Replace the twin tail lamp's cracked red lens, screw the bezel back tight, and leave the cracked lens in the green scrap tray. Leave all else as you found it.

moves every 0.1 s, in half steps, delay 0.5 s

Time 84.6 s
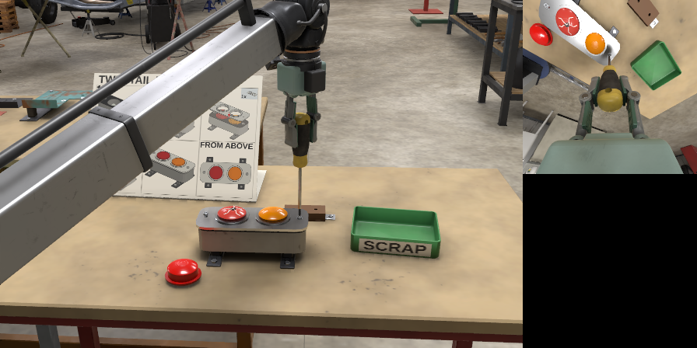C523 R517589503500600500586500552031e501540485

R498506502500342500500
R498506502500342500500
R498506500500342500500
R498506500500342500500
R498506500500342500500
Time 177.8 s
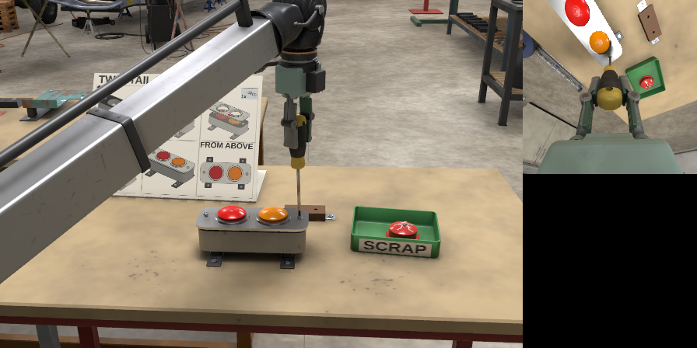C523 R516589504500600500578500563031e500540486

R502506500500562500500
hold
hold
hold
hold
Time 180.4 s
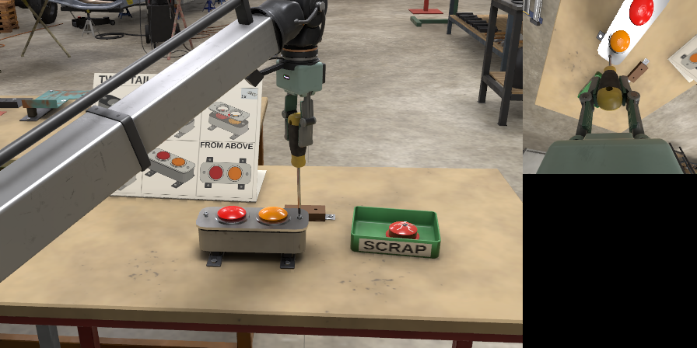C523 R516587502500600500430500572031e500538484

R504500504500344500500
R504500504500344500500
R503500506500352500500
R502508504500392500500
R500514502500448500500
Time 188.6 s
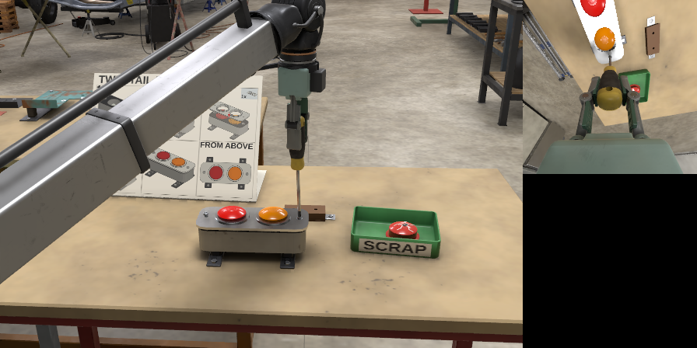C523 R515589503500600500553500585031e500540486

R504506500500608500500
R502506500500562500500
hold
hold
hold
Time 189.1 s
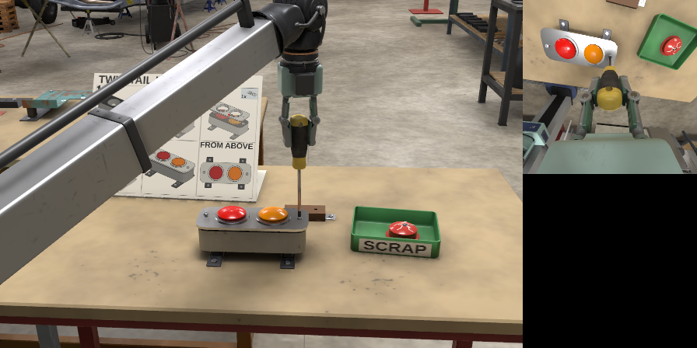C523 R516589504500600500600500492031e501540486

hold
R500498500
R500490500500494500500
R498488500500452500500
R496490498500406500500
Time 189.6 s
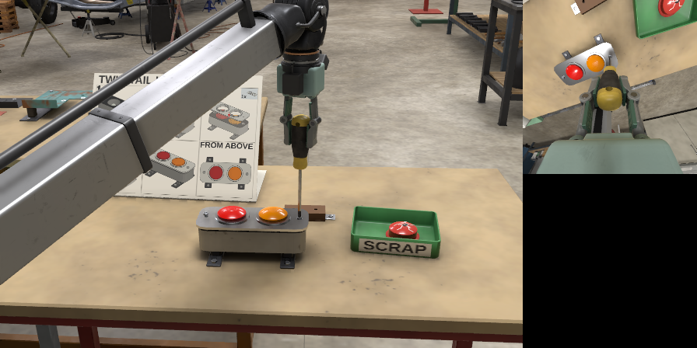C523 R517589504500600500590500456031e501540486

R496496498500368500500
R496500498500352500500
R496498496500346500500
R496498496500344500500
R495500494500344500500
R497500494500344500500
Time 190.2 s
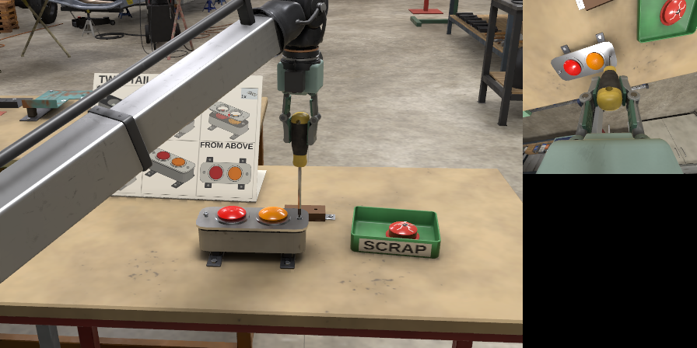C523 R516588504500600500599500485031e500539486

R499500494500344500500
R501498494500344500500
R501500494498344500500
R503500494498346500500
R504500496500346500500
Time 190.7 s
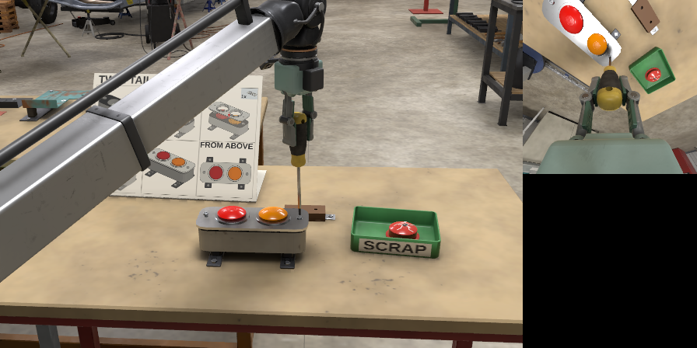C523 R515588503500600500560500580031e500539485

R506500497500344500500
R506500497500344500500
R506500499500344500500
R506500499500344500500
R504498502500344500500
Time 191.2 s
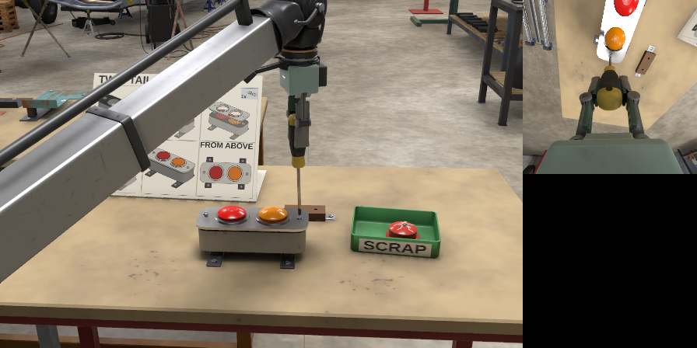C523 R516588502500600500457500590031e500539484

R504498504500344500500
R504498504500344500500
R505500506500344500500
R502502504500352500500
R500508504500392500500
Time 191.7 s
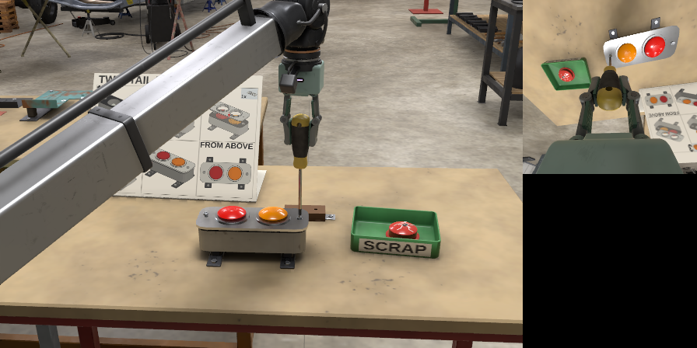C523 R517588502500600500400500504031e501539484

R500514502500448500500
R500514500502522500500
R500508496502582500500
R498506496500622500500
R498506496500638500500
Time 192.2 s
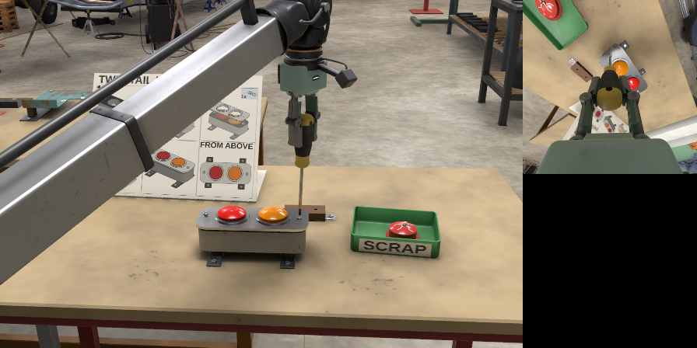C523 R518588503500600500449500414031e502539485

R496506498500644500500
R496506498500646500500
R496506498500646500500
R496506500500646500500
R496506500500646500500
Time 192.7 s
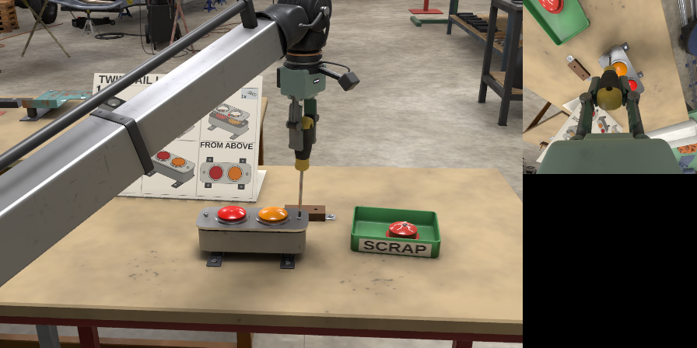C523 R517589502500600500426500433031e502540484

R496506502500646500500
R496506502500646500500
R496506504500646500500
R496506504500646500500
R498506504500646500500
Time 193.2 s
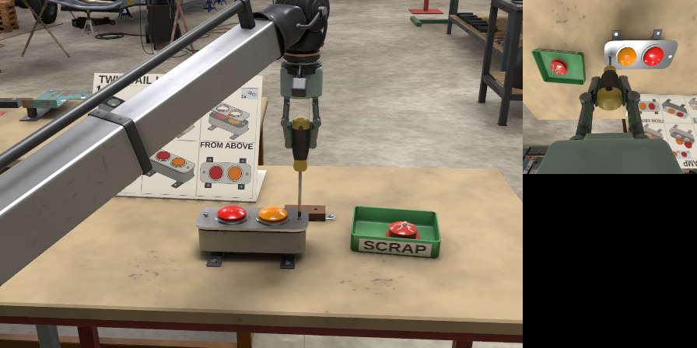C523 R516589502500600500403500526031e501540484

R498506504500646500500
R501506506500640500500
R500506504500602500500
R500506502500560500500
hold
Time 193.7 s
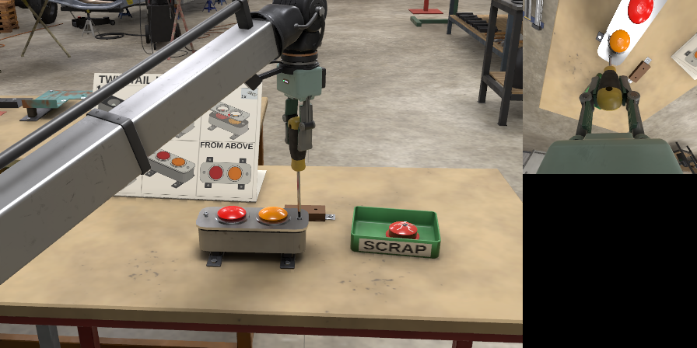C523 R515589502500600500471500596031e500540485

hold
hold
hold
R502506502500540500500
R502506504500574500500
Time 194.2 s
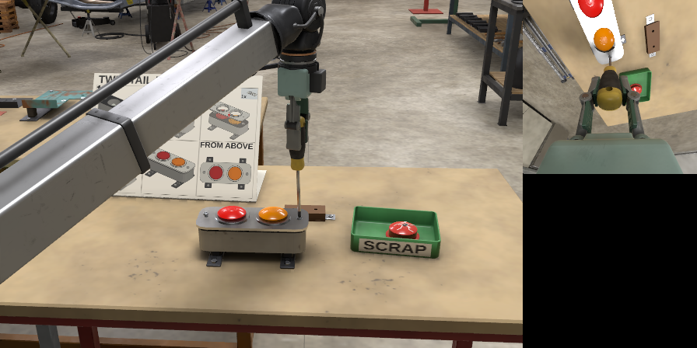C523 R515589503500600500541500591031e500540485

R504506504500604500500
R504506504500608500500
R504506502500582500500
R502506502500550500500
hold
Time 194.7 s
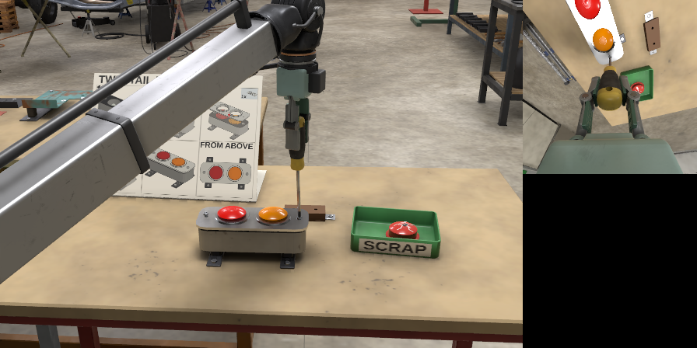C523 R515589503500600500550500587031e500540485

hold
hold
hold
R502506498500500500500
R502502498500494500500
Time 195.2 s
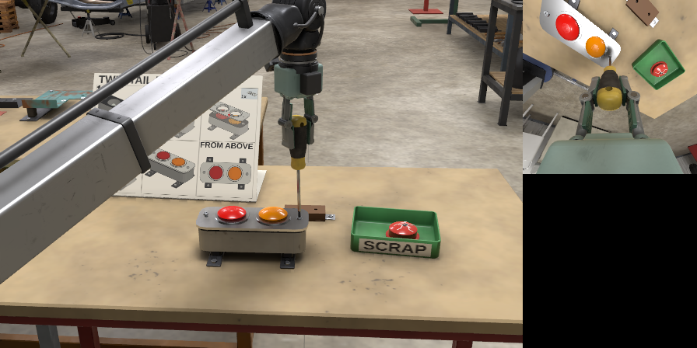C523 R516589504500600500587500550031e500540486

R502482498500492500500
R498458500500486500500
R488440501500454500500
R472440501500416500500
R462464504500382500500
R456482502500362500500
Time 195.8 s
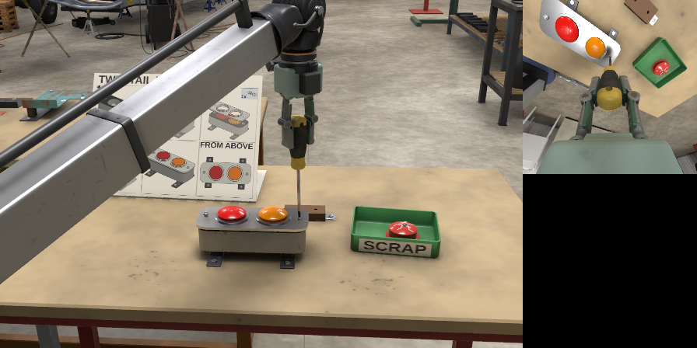C523 R516589504500600500586500550031e500540486

R454496504500354500500
R454502504500350500500
R454502504500348500500
R454502504500348500500
R454502504498348500500
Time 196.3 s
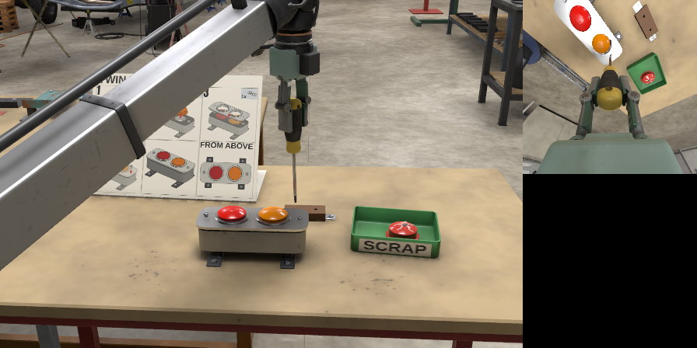C523 R512580504500600500554500584031e495532486

R452504505498348500500
R452504505498348500500
R454502504500348500500
R454502504500350500500
R454502504500350500500
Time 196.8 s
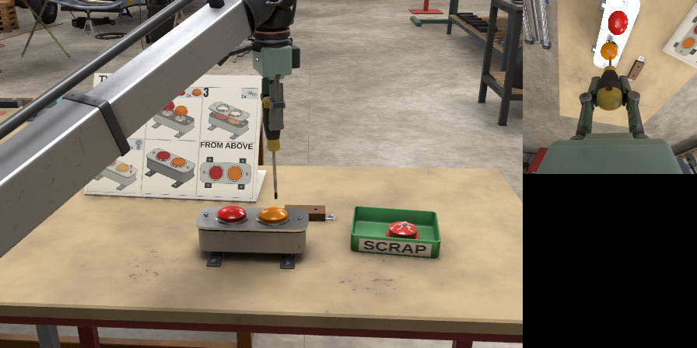C523 R502580505500600500453500588031e487532486

R452502505500348500500
R454502504500348500500
R454502502500348500500
R454502502500348500500
R454502504500348500500
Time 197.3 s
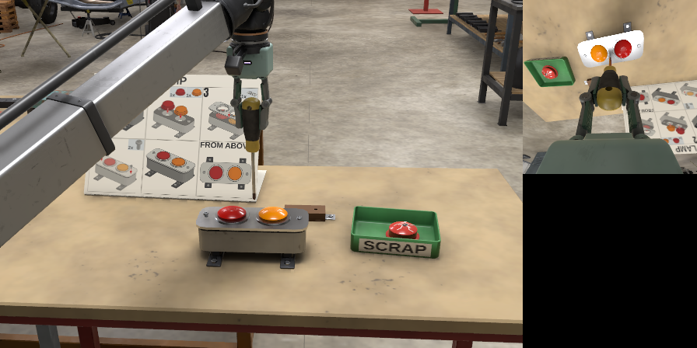C523 R493581506500600500400500502031e478533487

R454502504500348500500
R454504504500350500500
R454504502500352500500
R458504502500364500500
R464506503500382500500
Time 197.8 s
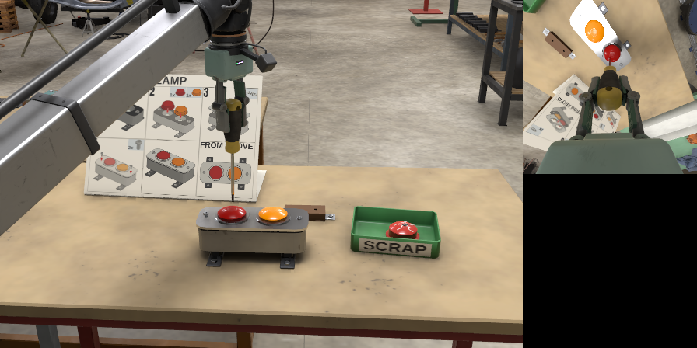C523 R483582507500600500449500414031e469534487

R474516502500416500500
R486526501500450500500
R494524501
R498514500500492500500
hold
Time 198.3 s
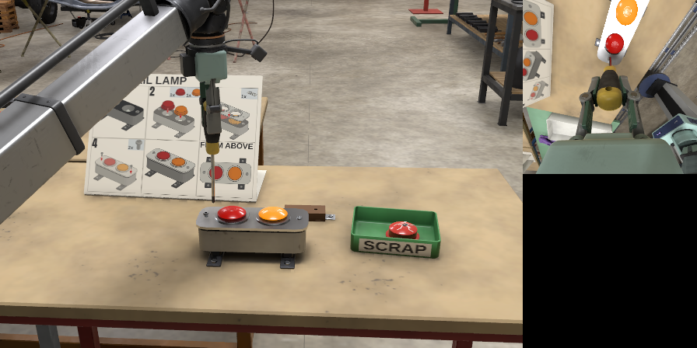C523 R474583508500600500547500412031e461535488

hold
hold
hold
hold
R500510500
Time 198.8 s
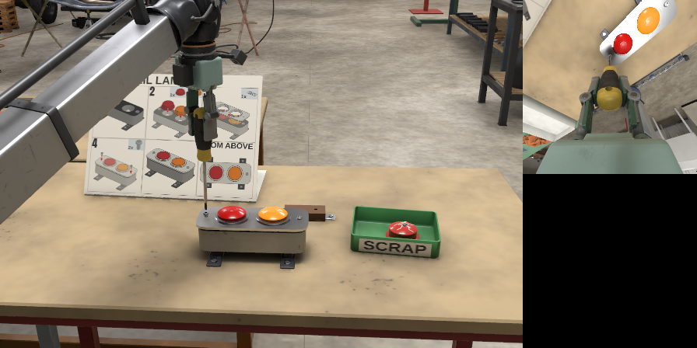C523 R472586508500600500571500430031e459538488

R500518500500506500500
R502520498500544500500
R502512496500590500500
R504506496500626500500
R504506496500642500500
R502506496498646500500
R499506494500648500500
R499506494500648500500
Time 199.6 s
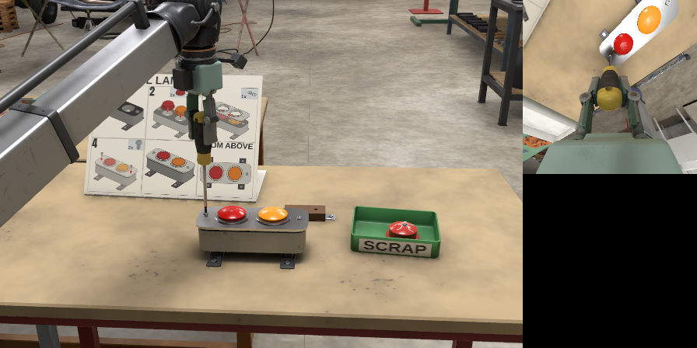C523 R472588508500600500563500422031e460540487

R497506494500650502500
R497506494500650502500
R496506496500650502500
R494506497500648502500
R494506499500648502500
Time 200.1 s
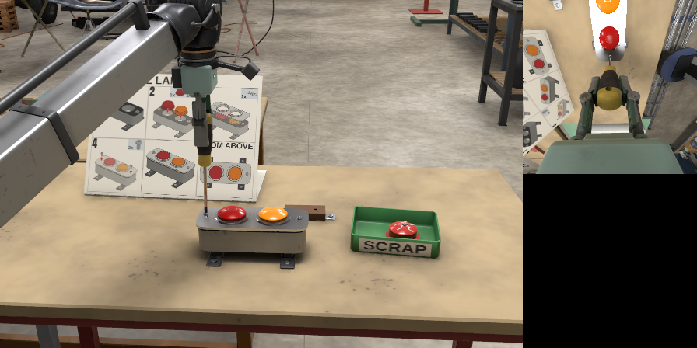C523 R472588507500600500471500404031e459540486

R494506501500648502500
R494506501500648502500
R494506503500648502500
R494506503500648502500
R494506505500650502500
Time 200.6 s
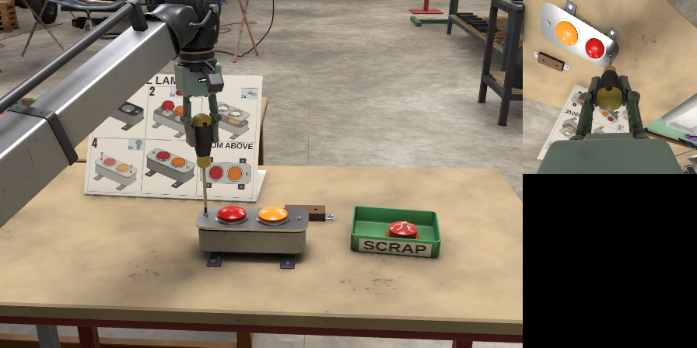C523 R471588506501600500403501477031e459540485

R497506506500650502500
R497506506500650500500
R499506506500648500500
R499506506500648500500
R501506506500648500500
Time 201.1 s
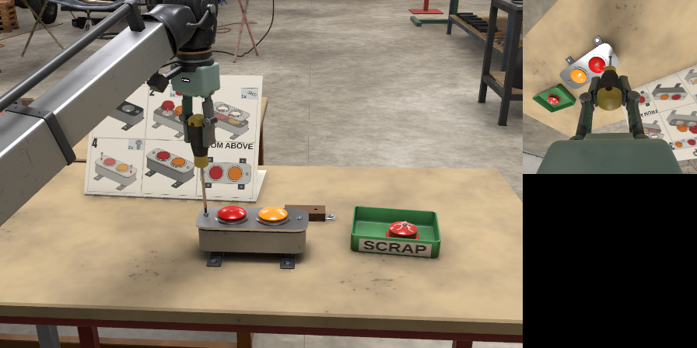C523 R470588506500600500430500571031e458540486

R503506506500648500500
R503506506500648500500
R505506506500648500500
R504506504500650500500
R506506503500650500500
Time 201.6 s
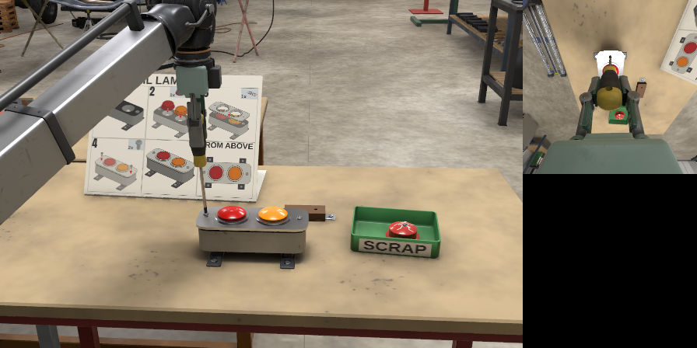C523 R470588507500600500526500597031e458540487

R506506501500642500500
R504506502500602500500
R502506500500558500500
hold
hold
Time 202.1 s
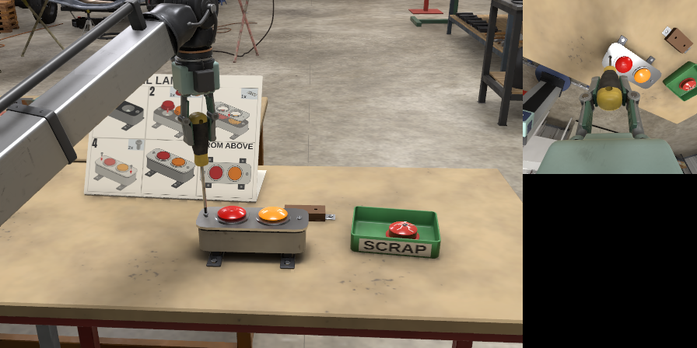C523 R470588508500600500596500527031e459540488

hold
hold
R500498500
R500490500500492500500
R498488500500452500500
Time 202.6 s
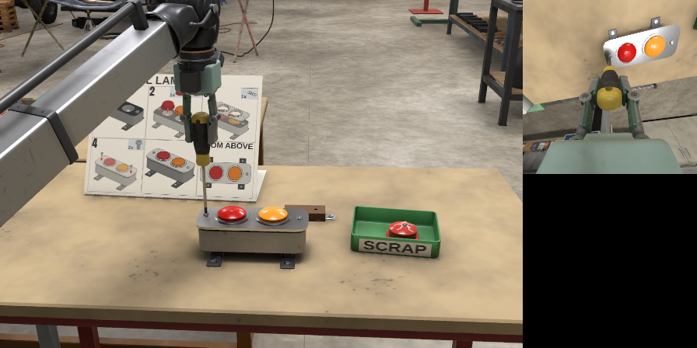C523 R471588508500600500596500472031e459540488

R496490500500404500500
R494496499500366500500
R494500499500350500500
R496498496500346500500
R496498496500346500500
R497500494500346500500
